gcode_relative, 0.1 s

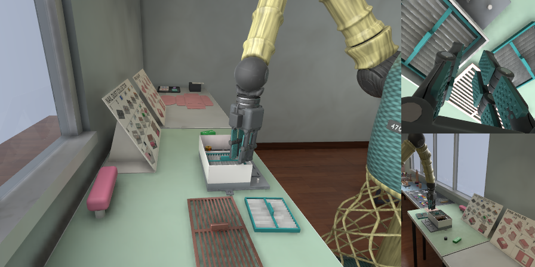R 599 -76 129, 1 1 -100, -48 88 0, 24. Base. Camera 797 507 426, -12 -92 -36, -99 11 4

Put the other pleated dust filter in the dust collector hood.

G91 G1 X-7.7 Y14.9 Z-0.7 A0.0 B-0.1 C7.1 S24.0
